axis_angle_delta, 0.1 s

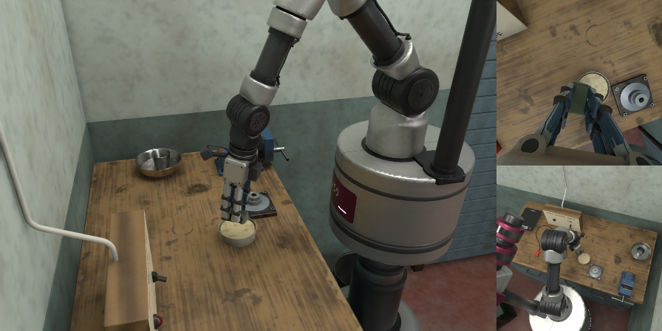R 457 31 119, 12 -7 -99, -56 -83 -1, 27. Camera 619 898 754, -19 -84 -50, -97 22 0

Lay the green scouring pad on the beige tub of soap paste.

position: -1.2 -3.0 -2.1; rotation: -0.07 0.02 1.00 7.0; gripper: 2.5
